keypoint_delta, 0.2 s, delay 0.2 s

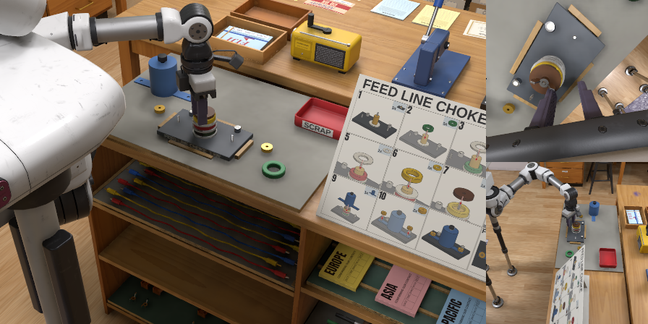R -83 828 1217, 1 100 1, 34 1 -94, 34. Base. Camera 929, 1 62 78, 100 -2 0

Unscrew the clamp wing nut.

R539500515501499496498499504 B500500500
